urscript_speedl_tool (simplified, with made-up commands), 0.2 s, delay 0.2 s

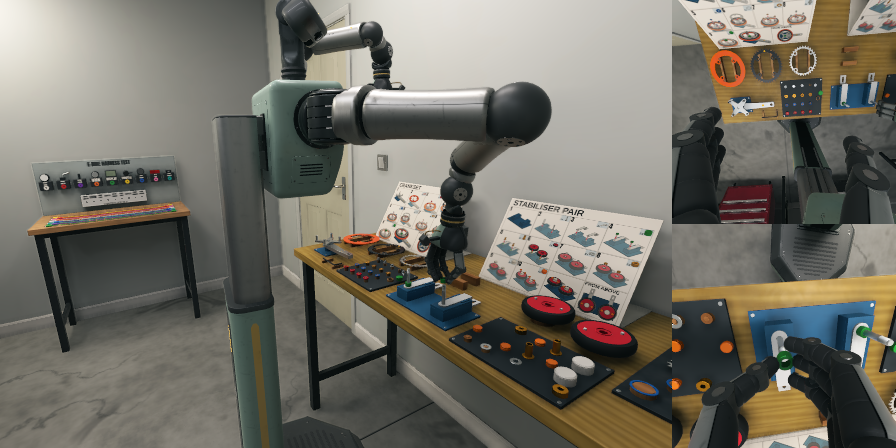R 280 378 902, -5 99 9, -50 -10 86, 13, tips 0 -14 144, 23 9 145, 0 17 147, -23 10 145. L 166 -34 1354, 0 100 0, 36 0 -93, 126, tips 0 76 145, 23 -74 147, 0 -74 147, -23 -74 147. Base. Camera 495, -1 24 97, 100 3 0

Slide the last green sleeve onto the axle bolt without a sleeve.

right: speedl(in_tool([0.001, -0.016, 0.079, 0.00, 0.00, 0.00]), a=5)
right: rq_move(254)
right: set_thumb([0.000, 0.000, 0.000])
right: set_index([0.000, 0.000, 0.000])
right: set_middle([0.000, 0.000, 0.000])
right: set_ring([0.000, 0.000, 0.000])
left: speedl(in_tool([-0.001, 0.004, -0.001, 0.00, 0.00, 0.00]), a=5)
left: rq_move(0)
left: set_thumb([0.000, 0.000, 0.000])
left: set_index([0.000, 0.000, 0.000])
left: set_middle([0.000, 0.000, 0.000])
left: set_ring([0.000, 0.000, 0.000])
set_base([0.000, 0.000, 0.00])
